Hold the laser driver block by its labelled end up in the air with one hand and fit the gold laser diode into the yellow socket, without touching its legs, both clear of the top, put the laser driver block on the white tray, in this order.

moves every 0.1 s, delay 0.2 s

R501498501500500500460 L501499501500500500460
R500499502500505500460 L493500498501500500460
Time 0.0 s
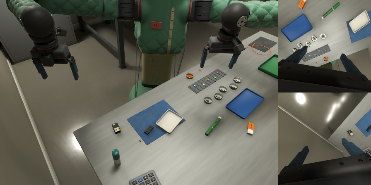C547 R427616378500600500600500494110e363581486 L583625403500600500400500505110e700586449

R501500499500513500460 L482502491502499501460
R501501497500521500460 L469505484504497502460
R501501498500528500460 L458508480505496502480
R501501499500531500479e504496495 L452509478506496503500e457500462
R501500499500533500500 L450508478507496503500
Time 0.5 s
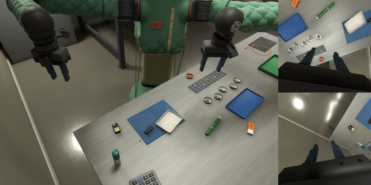C547 R427617377500600500596500472033e363581485 L574627399498600505400498503051e693586443

R501499500499532500500 L453507478507495503500
R501499500499533500500e504497494 L452508478507495503500
R501499500500533500500 L451509477507495504500
R501499499500532500500 L452509478508494504500e452510471
R501501499500532500500 L452510478509494503500
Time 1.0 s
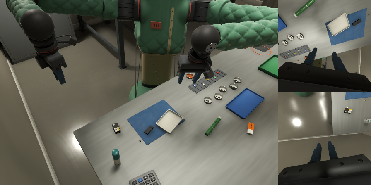C547 R427618376500600500563500423022e364579485 L547632386493598518400494494050e671587425

R502500499500533500500e505496493 L451509477509494503500
R502500499500533500500 L451510477509494503500
R502499500500532501500 L453510478509494503500
R501499500500533501500e505496494 L452511478510494503500e443518479
R501499500499533500500 L452512478510494502500
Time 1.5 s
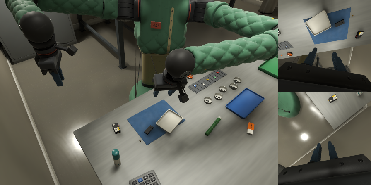C547 R427619375500600500510500400022e364577485 L521638374486593533402492482050e646592412

R501500499499532500500 L454512479510494502500
R501500499500533500500e505497493 L453514479511494502500
R502500499500533500500 L453516479512494502500
R502500499500532500500 L455518480513494502500e432529493
R501500499500530500500 L461519483512494501500e436527497
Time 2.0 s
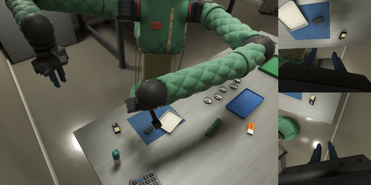C547 R426620374500600500451500413022e365575485 L495645362479584550405494470050e618601404

R501499499500525500500 L470519487511494501500e445525500
R501499500499519500500e504502492 L480518492509495501500e457525501
R502500500499514500500 L489515496506497501500
R502499500500508500500 L496509499503498500500
L500504500501499500500
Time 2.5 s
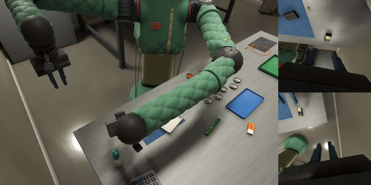C547 R426621373500600500418500443022e366574485 L478655354472572563408499460050e592613402

R501498501
L501499502
hold
R501498501
L502498501
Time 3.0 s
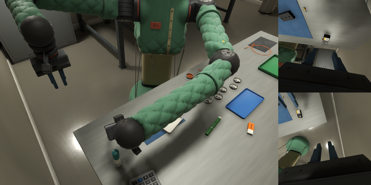C547 R427621373500600500415500447022e366574484 L477658354471571565409500459050e590616402

R502497502 L503497502
R502496502
hold
hold
hold
L501509501500501500494
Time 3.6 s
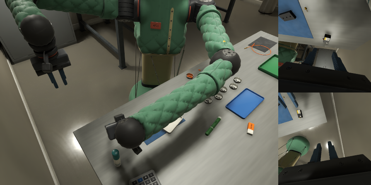C547 R427621373500600500415500447022e366574484 L478657354471571564409500459050e590616402

L501519501
L500527503
L499527505e488520502
L499523506e487515501
R502498502 L499516505
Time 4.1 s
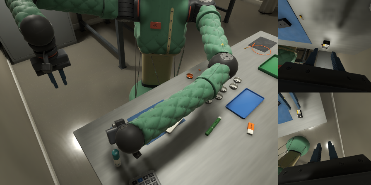C547 R427621373500600500415500447022e366574484 L478666354472571565408500460044e590620402

L499509505
L500504503
R501498501
hold
hold
